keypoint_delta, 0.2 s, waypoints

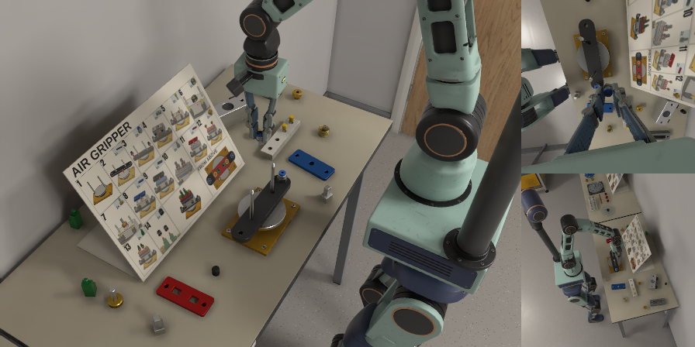R 11 832 935, 0 100 0, -92 0 40, 17. Base. Camera 1054, 1 72 69, 100 -1 0

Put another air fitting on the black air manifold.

R492500467495500517505500483 B500500500
